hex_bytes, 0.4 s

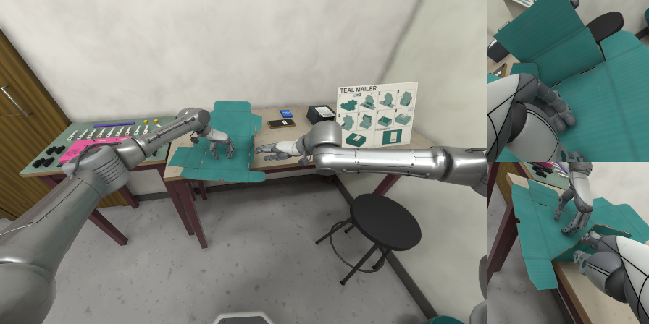R 133 484 476, -4 100 4, -70 -6 71, 39, tips 30 104 101, 29 154 105, 5 166 110, -19 157 106. L -97 545 619, 0 100 0, -97 0 -25, 35, tips 14 -25 134, 24 -76 135, 6 -77 135, -11 -77 131. Base. Camera 1424, 0 69 73, 100 0 0

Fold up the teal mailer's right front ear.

9BDA097E88A17FA8029AC80080080080281E7E08008008008008008007F9809804800800800A09800800800800800800800800800800800800800800800
